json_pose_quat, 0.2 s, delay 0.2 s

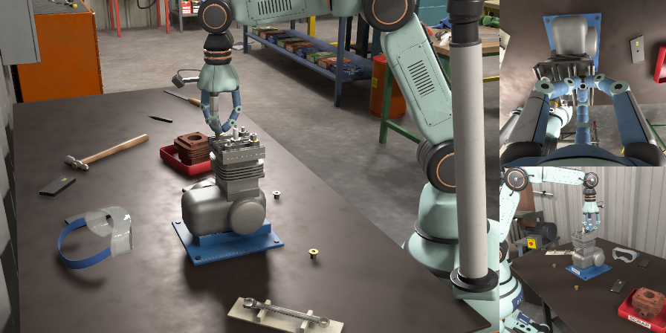R 459 135 266, 0 0 -100, 16 -99 0, 7, tips 0 -11 145, 10 5 145, -9 5 145. Base. Camera -22 1242 711, 32 -86 -41, -94 -34 0
{"arm": {"position": [0.459, 0.135, 0.266], "rotation": [0.001, -0.997, -0.079, 0.000], "gripper": 0.007, "thumb": [0.000, -0.011, 0.145], "index": [0.010, 0.005, 0.145], "middle": [-0.009, 0.005, 0.145]}, "base": [0.000, 0.000, 0.000]}

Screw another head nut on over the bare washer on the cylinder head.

{"arm": {"position": [0.461, 0.134, 0.264], "rotation": [0.002, -0.929, 0.369, -0.001], "gripper": 0.008, "thumb": [0.000, 0.007, 0.134], "index": [-0.012, -0.008, 0.129], "middle": [0.012, -0.008, 0.129]}}
